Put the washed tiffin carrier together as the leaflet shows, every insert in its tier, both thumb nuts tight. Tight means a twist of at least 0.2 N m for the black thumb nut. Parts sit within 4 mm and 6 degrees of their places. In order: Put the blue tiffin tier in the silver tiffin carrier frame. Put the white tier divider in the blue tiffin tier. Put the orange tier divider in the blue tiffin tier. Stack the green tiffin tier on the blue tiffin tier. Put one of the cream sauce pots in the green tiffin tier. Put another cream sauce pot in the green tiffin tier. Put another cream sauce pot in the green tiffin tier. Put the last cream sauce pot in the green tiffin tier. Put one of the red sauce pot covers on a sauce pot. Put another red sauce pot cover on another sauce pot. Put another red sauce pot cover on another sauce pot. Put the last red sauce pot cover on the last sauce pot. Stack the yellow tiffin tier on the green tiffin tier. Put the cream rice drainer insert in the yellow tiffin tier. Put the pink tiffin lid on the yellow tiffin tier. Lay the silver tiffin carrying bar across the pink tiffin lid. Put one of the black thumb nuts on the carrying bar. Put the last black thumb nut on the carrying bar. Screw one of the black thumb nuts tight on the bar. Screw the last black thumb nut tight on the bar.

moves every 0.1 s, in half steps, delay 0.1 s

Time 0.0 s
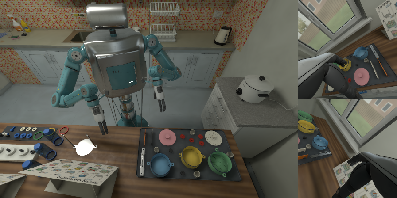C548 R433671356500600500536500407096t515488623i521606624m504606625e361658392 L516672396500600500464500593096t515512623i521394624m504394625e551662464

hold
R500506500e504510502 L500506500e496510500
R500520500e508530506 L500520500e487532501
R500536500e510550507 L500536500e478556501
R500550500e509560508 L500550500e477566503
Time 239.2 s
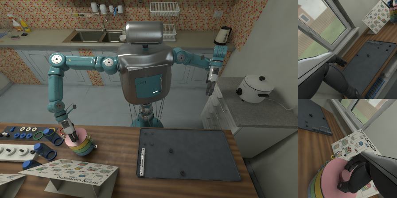C548 R380700353499600499551499414046t515516624i521576626m504576626e362615434 L595646408500600500524500597096t515512623i521394624m504394625e625649476

R500466500t500502500
R517458490500496500500
R547468473500486500500
R572490455502480501500
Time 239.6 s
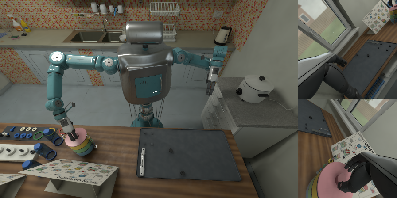C548 R382694352499600499553499415044t515517624i521576626m504576626e362613435 L595646408500600500524500597096t515512623i521394624m504394625e625649476

R585512445502476501500
R589526445501474498500
R591530446499474497500
R592532449500474500500
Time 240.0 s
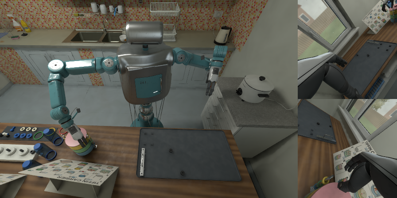C548 R400697341500600500567500426044t515517624i521576626m504576626e363619423 L595646408500600500524500597096t515512623i521394624m504394625e625649476

R595532452500474500500
R597530457500474500500
R600530465500474500500
R602530472498472499500
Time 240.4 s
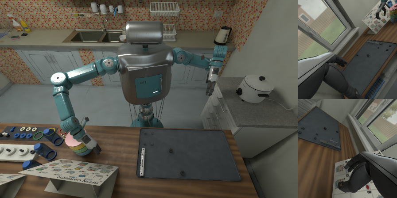C548 R420703332500600500580500440044t515517624i521576626m504576626e368631407 L595646408500600500524500597096t515512623i521394624m504394625e625649476

R604530478498472499500e545538437
R604532482500474500500
R605530485500474500500
R605530489500474500500
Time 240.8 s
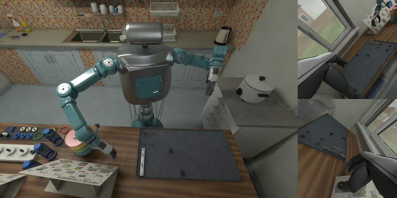C548 R442710327500600500590500457044t515517624i521576626m504576626e378640393 L595646408500600500524500597096t515512623i521394624m504394625e625649476

R604530493498474499500
R605532496498474499500
R606532498500472500500
R606530498500474500500e583526455
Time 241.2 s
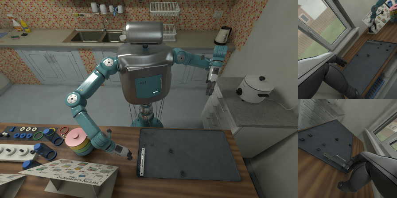C548 R464716326500600500597500475044t515517624i521576626m504576626e392648382 L595646408500600500524500597096t515512623i521394624m504394625e625649476

R605528500500474500500
R593526501500478500500
R575520504500482500500
R547514503498488499500
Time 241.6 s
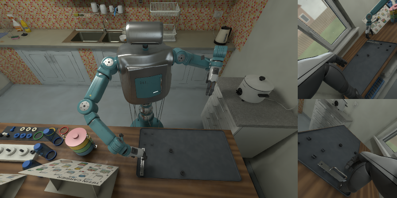C548 R484722326500600501600500492044t515518624i521576626m504576626e410654374 L595646408500600500524500597096t515512623i521394624m504394625e625649476

R521506503
hold
hold
R498500499
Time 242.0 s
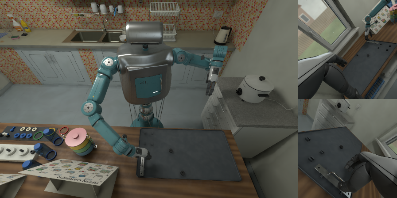C548 R489723326500600500600500496044t515518624i521576626m504576626e416656372 L595646408500600500524500597096t515512623i521394624m504394625e625649476

hold
hold
R498500499
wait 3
R501504498t500506500i500494500m500494500
R501506498t500511500i500489500m500488500
R500508500t501509499i500493499m500496499
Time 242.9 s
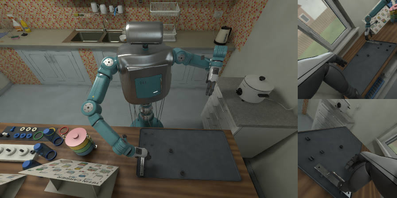C548 R488724326500600500600500496041t515519625i521574626m504575626e416656372 L595646408500600500524500597096t515512623i521394624m504394625e625649476

R500506500t500501500i500498500m500498500
R500508500502500501500t500502500i500497500m500497500
R503510499t500509498i499493498m500495499
R503516499t502525492i499483495m500490497
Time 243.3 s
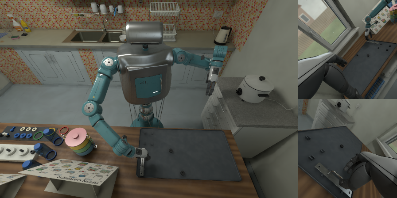C548 R488725326500600500600500496027t515526624i521567626m504568626e416657373 L595646408500600500524500597096t515512623i521394624m504394625e625649476

R500518500t500499500i500501500m500499500
R499524502t500505499i500497500m500497500
R500526500t499488504i501508503m500503502
R500518500
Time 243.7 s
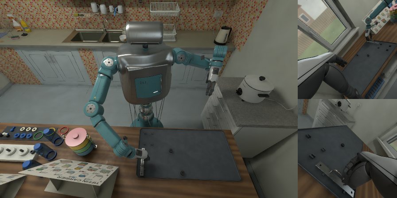C548 R488729326500600501600500496010t516536622i521560624m504563625e418659373 L595646408500600500524500597096t515512623i521394624m504394625e625649476

hold
Ri500502500m500501500
Rt500499500
hold
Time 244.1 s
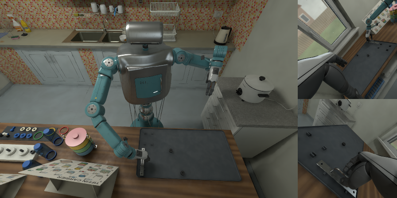C548 R488731326500600500600500496020t515529624i521564625m504564626e419660373 L595646408500600500524500597096t515512623i521394624m504394625e625649476

Rt500505500i500495500m500494500
hold
Rt500505500i500495500m500494500
Rt500505500i500495500m500494500
Rt500504500i500495500m500494500
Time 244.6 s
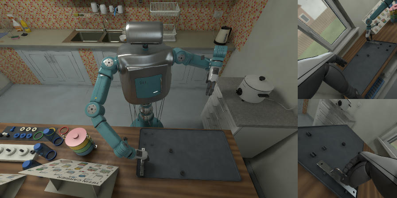C548 R488731326500600500600500496009t515534624i521559626m504558626e419660373 L595646408500600500524500597096t515512623i521394624m504394625e625649476

Rt500504500i500494500m500494500
Ri500494500m500499499
Rt500504499i500498499m500498499
R500500500t501510496i499495497m500496497
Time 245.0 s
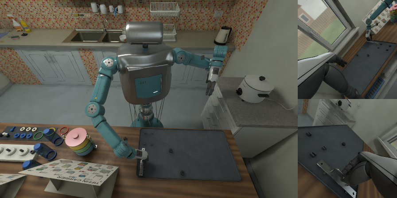C548 R488731326500600500600500496003t515536625i522554626m504554626e419660373 L595646408500600500524500597096t515512623i521394624m504394625e625649476

Rt501516494i499492495m500494497
R493488501500504500500t501516494i499491496
R481470505500508500500i499490496
R457454509500518500500m501494498e431466509
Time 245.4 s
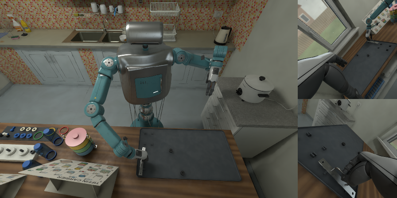C548 R487729326500600500600500493001t515538624i521554625m503554625e416658374 L595646408500600500524500597096t515512623i521394624m504394625e625649476

R429450517500528500500e403458521
R413448523500534500500e393454536
R408448525500536500500e398456545
R409446523501536498500e406454551
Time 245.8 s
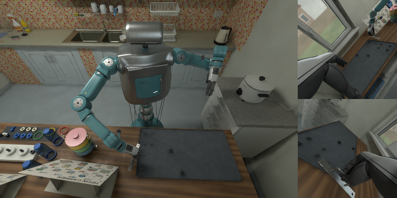C548 R472720330499600500597500474001t515538624i521554625m504553626e400652378 L595646408500600500524500597096t515512623i521394624m504394625e625649476

R409450523501536498500e415454555
R410450522500536500500
R409450523502536501500
R409448523502538501500
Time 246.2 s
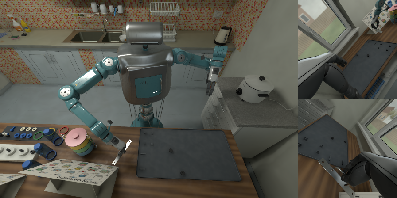C548 R453709334500600499586500450001t515538624i521554625m504553626e382642389 L595646408500600500524500597096t515512623i521394624m504394625e625649475

R409450523500538500500
R409450523500536500500
R409450523501536498500
R410450522501536498500
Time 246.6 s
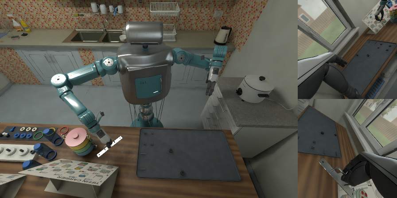C548 R432697340500600499567499426001t515538624i521554625m504553626e367629408 L595646408500600500524500597096t515512623i521394624m504394625e625649476

R410450522502536501500
R409450523502536501500
R407448523500536500500
R407448523500536500500
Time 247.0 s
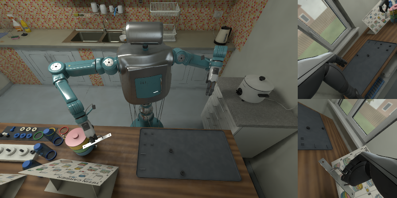C548 R415688344500600500549500413001t515538624i521554625m504553626e363622420 L595646408500600500524500597096t515512623i521394624m504394625e625649476

R409450523500536500500
R410450522502536501500e498474569
R410450522502536501500e501480562
R410464522500536500500e504482556
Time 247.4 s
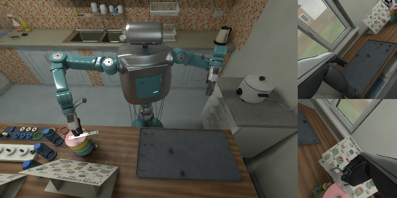C548 R396677349501600500524500403001t515538624i521554625m504553626e362614436 L595646408500600500524500597096t515512623i521394624m504394625e625649476

R413490523500534500500
R434518517500528500500
R464538508
R486538503502506501500
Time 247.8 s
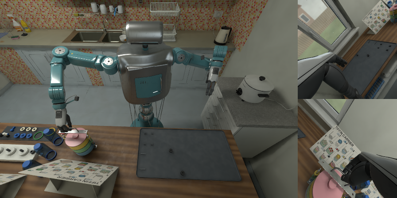C548 R380677353501600500502499400001t515538624i521554625m504553626e363611445 L595646408500600500524500597096t515512623i521394624m504394625e625649476

R497522501
hold
hold
hold
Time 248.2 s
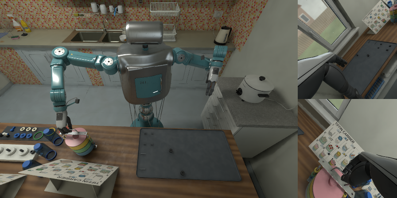C548 R379681353501600500501500400001t515538624i521554625m504553626e363611445 L595646408500600500524500597096t515512623i521394624m504394625e625649476

R501502498499492506500
R503504497500486511500
R503508497500488509500
R503510497499494506500
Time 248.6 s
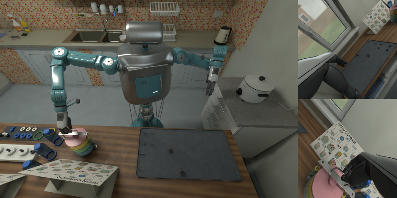C548 R379682353496600500507500400001t515538624i521554625m504553626e363611444 L595646408500600500524500597096t515512623i521394624m504394625e625649476

R501514498501498503500
R502514501
R499510502
hold
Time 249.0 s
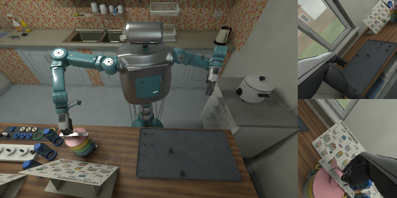C548 R379685353494600501509501400001t515538624i521554625m504553626e363611442 L595646408500600500524500597096t515512623i521394624m504394625e625649476

R500500500
hold
hold
R500506500i500491497m500493497
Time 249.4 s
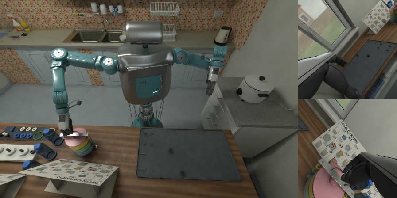C548 R379685353494600501509501400001t515538624i521554625m504553626e362611442 L595646408500600500524500597096t515512623i521394624m504394625e625649476

R500514500499500502500
R500516500
R502512501
R502506501
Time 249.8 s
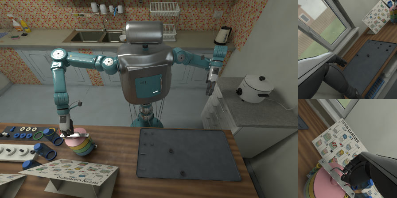C548 R379688353493600500509501400000t515538624i522554625m503553626e362612441 L595646408500600500524500597096t515512623i521394624m504394625e625649476

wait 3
R500502500t500507497i499496498m501497498
Rt501500500i500501500m500500501
Rt500499500m500501500
Rt500499500i500502500m500502500
Rt500498500i500502500m500502499
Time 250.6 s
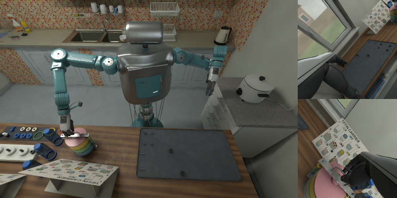C548 R380688353494600500509501400003t516537624i522555625m504554627e362612441 L595646408500600500524500597096t515512623i521394624m504394625e625649476

Rt500497500i500503500m500503500
Rt500494500i500506500m500508500
Rt500496500
Rm500505499
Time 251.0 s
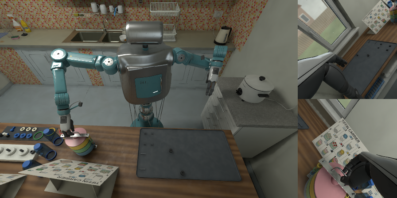C548 R380688353494600500509501400010t515533624i522559625m504558626e362612441 L595646408500600500524500597096t515512623i521394624m504394625e625649476

hold
R500486500
R500464500
R520458498500498500500
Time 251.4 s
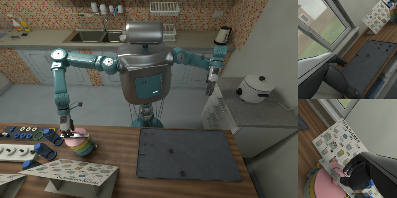C548 R380686353493600500509501400016t515531624i522562625m504563625e363611442 L595646408500600500524500597096t515512623i521394624m504394625e625649476

R556474496500494500500e499508493
R586498494501490498500e496520474
R601520494501488498500
R605532494501488498500
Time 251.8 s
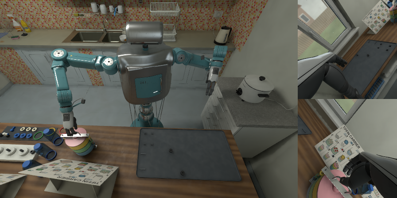C548 R390682352494600500513501401017t515531624i522562625m504563625e362613440 L595646408500600500524500597096t515512623i521394624m504394625e625649476

R607538494501488498500
R607538494501488498500
R605538494501486498500
R605536496501486498500
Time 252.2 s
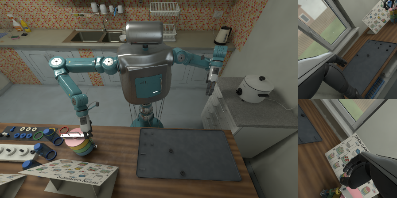C548 R415690351495600500522501403017t515531624i522562625m504563625e363621422 L595646408500600500524500597096t515512623i521394624m504394625e625649476

R606536496501488498500
R607536494501488498500
R605538494501488498500
R605538494499488497500
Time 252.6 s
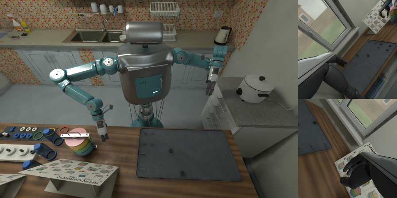C548 R437698350496600501531502405017t515531624i522562625m504563625e370632404 L595646408500600500524500597096t515512623i521394624m504394625e625649476

R605536494498486499500e557552420
R605536494500486500500e565548421
R605536494501488498500
R605538496501488498500
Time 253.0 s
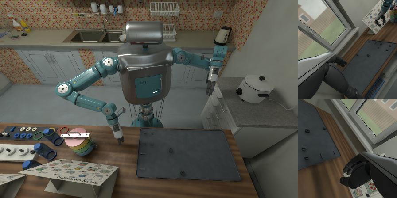C548 R456705348496600500539502408017t515531624i522562625m504563625e379640391 L595646408500600500524500597096t515512623i521394624m504394625e625649476

R605536496499488497500
R606536496499486497500
R605536494501486498500e588538458
R605538494501488498500e592534464
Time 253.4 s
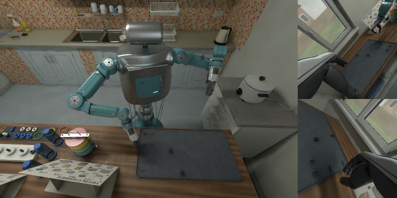C548 R479712347498600500547501412017t515531624i522562625m504563625e396651380 L595646408500600500524500597096t515512623i521394624m504394625e625649476

R605536494499488497500e593532471
R606536496499488497500e595532478
R605536496498488499500e596528485
R605536496498488499500e595526492
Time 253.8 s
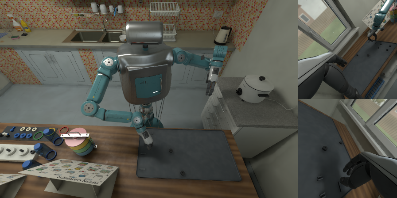C548 R504721346498600500556501417017t515531624i522562625m504563625e421659373 L595646408500600500524500597096t515512623i521394624m504394625e625649476

R605536494499486497500e597522497
R605536494501486498500e599518504
R605536494499488497500e603514510
R594532495499490497500
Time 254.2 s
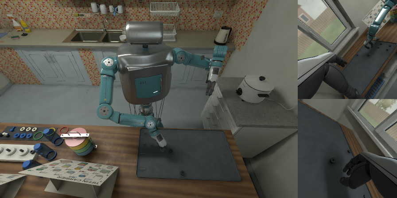C548 R523728345499600500563501422017t515531624i522562625m504563625e437663373 L595646408500600500524500597096t515512623i521394624m504394625e625649476

R573526497499492497500
R547516497499494497500
hold
hold
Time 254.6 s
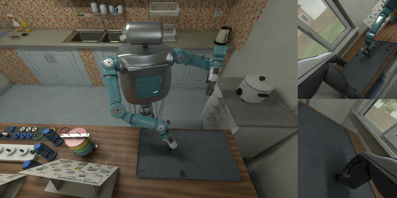C548 R539734345500600500567500426017t515531624i522562625m504563625e453664376 L595646408500600500524500597096t515512623i521394624m504394625e625649476

R498500499500500500500
R500500500
hold
hold
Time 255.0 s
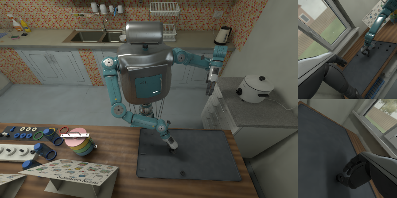C548 R540734344500600500568500426017t515531624i522562625m504563625e454664376 L595646408500600500524500597096t515512623i521394624m504394625e625649476

hold
R500504500t500494500i499507500m501506500
R501510498t500489500i499511500m501510500
R501514498m500509500
R501514498
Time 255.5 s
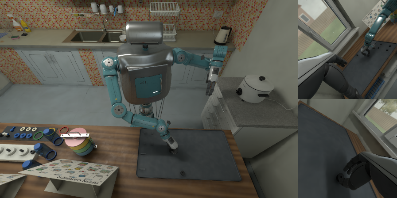C548 R540735344500600500568500426027t515526624i521568625m504568625e454665376 L595646408500600500524500597096t515512623i521394624m504394625e625649476

R500516500
R500520500
R500524500
R500524500
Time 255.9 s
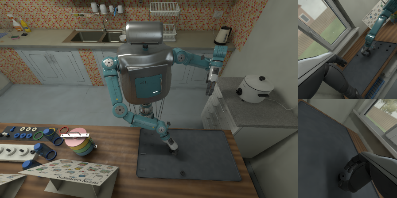C548 R540738344500600500568500426038t515520624i521573625m504573625e455666378 L595646408500600500524500597096t515512623i521394624m504394625e625649476

hold
R500506500
hold
hold
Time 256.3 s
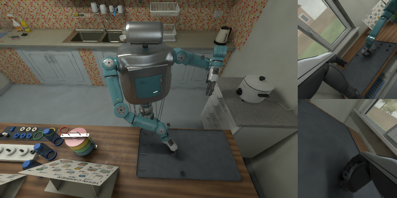C548 R540741344500600500568500426038t515520624i521573625m504573625e457668379 L595646408500600500524500597096t515512623i521394624m504394625e625649476

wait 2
Rt500503500i500498500m500498500
Rt500505500i500495500m500495500
hold
Rt500504500i500495500m500495500
Rt500503500i500495500m500495500
Rt500503500i500495500m500495500
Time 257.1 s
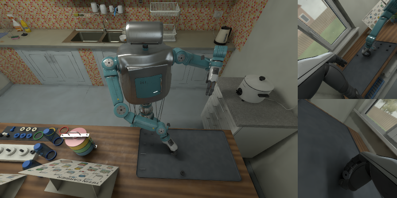C548 R540741344500600500568500426028t515525624i521568625m504568625e457668379 L595646408500600500524500597096t515512623i521394624m504394625e625649476

Rt500503500i500495500m500495500
Rt500499500i501500500m500495500
Rt500501500i500499500m501500500
Rt500507498i500496498m500500499
